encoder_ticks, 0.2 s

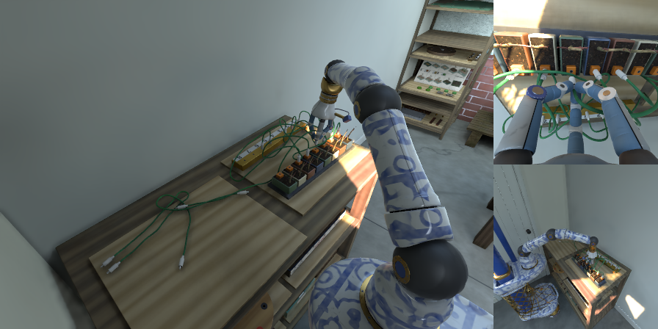R joints 39 53 -10 50 16 79 -108, 527 -393 969, 8 11 -99, 49 86 13, 1, tips 0 -12 146, 6 3 146, -6 3 147. Torso joints 521. Base. Camera 106 406 1537, 56 -55 -63, -72 -69 -3
2491,2655,1935,2614,2228,2948,814,1,0,-12,146,6,3,146,-6,3,147,521,0,0,2048

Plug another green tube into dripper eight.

2496,2697,1936,2531,2230,2998,834,0,0,-5,142,-7,-4,137,8,-5,137,521,0,0,2048
